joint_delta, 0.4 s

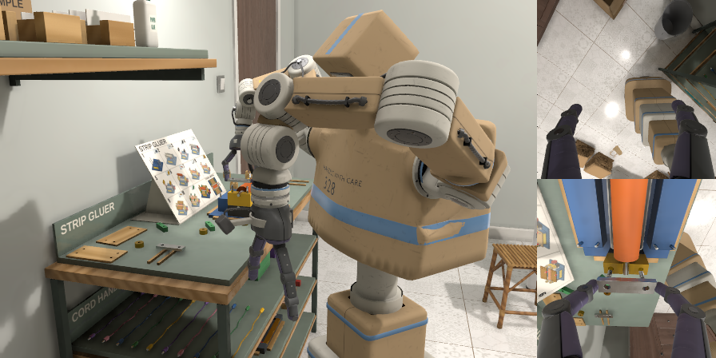R joints 39 136 -67 101 -55 45 -61, 111 -619 966, 18 20 -96, -74 68 0, 78, tips 0 -48 146, 0 47 147. L joints 125 26 -106 101 -84 29 -109, 391 219 995, 0 0 -100, 0 -100 0, 126, tips 0 75 146, 0 -74 147. Torso joints 443. Base. Camera 689 853 1354, -41 -88 -24, -91 42 -1

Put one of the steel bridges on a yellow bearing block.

R503495496503503491504485t500515499i500479498 L500500500501500500500500 B500500500
